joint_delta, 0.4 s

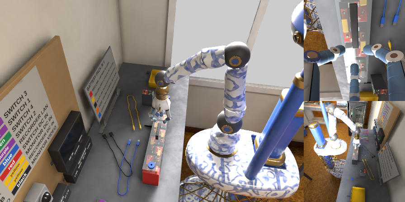R joints 16 3 6 127 0 50 23, 381 -55 199, 0 1 -100, 83 -55 -1, 40, tips 0 -28 146, 24 14 146, -24 14 146. Torso joints 557. Base. Camera 304 771 1075, 11 -73 -67, -99 -16 2

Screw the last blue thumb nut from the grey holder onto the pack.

R600554440440494510130500t500501500i500500500m500500500
